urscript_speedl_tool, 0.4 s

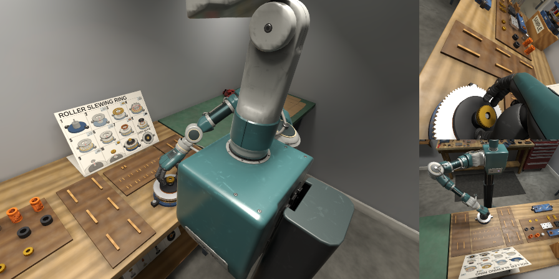R -91 665 645, -1 100 0, -84 -1 -54, 44, tips 15 17 124, 24 76 125, 7 76 125, -10 41 66, -21 39 60. Base. Camera 757, 6 57 82, 99 -11 0

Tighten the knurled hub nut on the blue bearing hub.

speedl(in_tool([-0.001, -0.006, -0.001, 0.00, 0.02, -1.21]), a=5)
rq_move(138)
set_thumb([0.000, 0.000, 0.000])
set_index([0.000, 0.000, 0.000])
set_middle([0.000, 0.000, 0.000])
set_ring([0.000, 0.000, 0.000])
set_little([0.000, 0.000, 0.000])
set_base([0.000, 0.000, 0.000])
